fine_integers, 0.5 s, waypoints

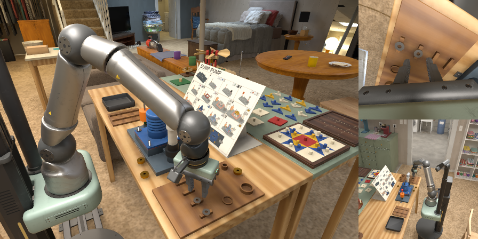R 372 -374 66, 13 8 -99, -50 87 0, 34. Base. Camera 105 -767 542, 42 78 -47, 88 -48 -1
37194,-37437,6624,-7760,28868,645,3374,0,0,0

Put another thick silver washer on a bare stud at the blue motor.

37353,-37251,3544,-7736,28868,626,3374,1,3,0
